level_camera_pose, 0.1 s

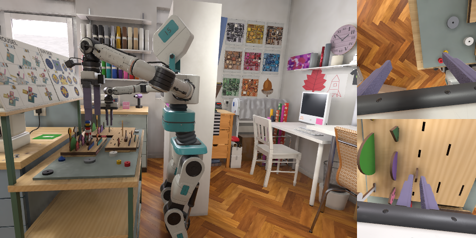R -536 320 1522, 0 100 0, 99 0 14, 17. L -337 127 778, 0 100 0, -17 0 99, 128. Base. Camera 416, 1 17 99, 100 -4 0
R366580630500600500599500514017 L416532445500600500483500599128 B500500500

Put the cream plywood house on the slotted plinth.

R366583630500600500599500514017
